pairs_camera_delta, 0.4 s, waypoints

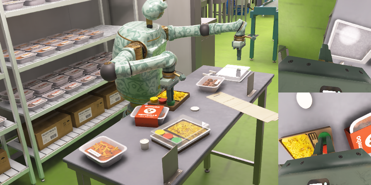R 160 33 1622, 9 92 38, -53 37 -76, 13. L 649 -223 2069, 9 92 38, -55 36 -75, 0. Base. Camera 721, -9 -92 -38

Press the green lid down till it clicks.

R: position x=+2 y=+17 z=+6 rotation rx=+0.3 ry=-0.2 rz=+0.3 | L: position x=+1 y=+2 z=-1 rotation rx=+0.1 ry=+0.0 rz=+0.1 | base forward=+0 left=+0 turn_left=+0.0
